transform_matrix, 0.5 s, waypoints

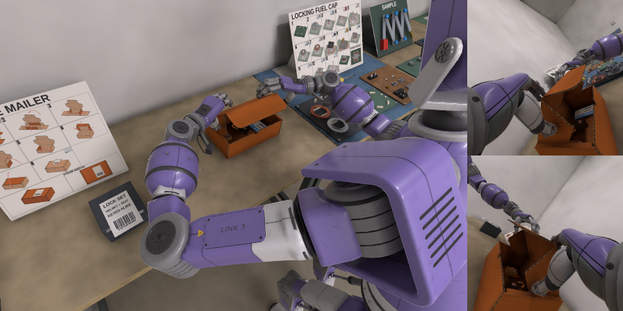R 555 -85 950, 35 65 -68, 30 61 73, 75, tips 16 1 124, 21 93 125, 4 90 125, -12 91 121. L 558 102 971, 31 -59 -75, -31 68 -66, 63, tips 15 -8 124, 21 -88 126, 4 -85 125, -13 -84 122. Base. Camera 37 446 1520, 51 -38 -77, -57 -82 3
right matrix: -0.890 0.296 0.347 0.555 0.455 0.613 0.645 -0.085 -0.022 0.732 -0.681 0.950; gripper: 0.075; thumb: 0.016 0.001 0.124; index: 0.021 0.093 0.125; middle: 0.004 0.090 0.125; ring: -0.012 0.091 0.121
left matrix: -0.899 -0.314 0.306 0.558 -0.438 0.680 -0.587 0.102 -0.023 -0.662 -0.749 0.971; gripper: 0.063; thumb: 0.015 -0.008 0.124; index: 0.021 -0.088 0.126; middle: 0.004 -0.085 0.125; ring: -0.013 -0.084 0.122
base: 0.000 0.000 0.000

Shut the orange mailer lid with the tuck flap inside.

right matrix: -0.894 0.264 0.362 0.556 0.447 0.581 0.680 -0.084 -0.031 0.770 -0.638 0.944; gripper: 0.087; thumb: 0.016 -0.005 0.125; index: 0.021 0.097 0.125; middle: 0.004 0.095 0.125; ring: -0.012 0.095 0.121
left matrix: -0.850 -0.398 0.345 0.558 -0.527 0.657 -0.539 0.112 -0.013 -0.640 -0.768 1.006; gripper: 0.060; thumb: 0.015 -0.009 0.124; index: 0.021 -0.084 0.126; middle: 0.004 -0.084 0.125; ring: -0.012 -0.085 0.122
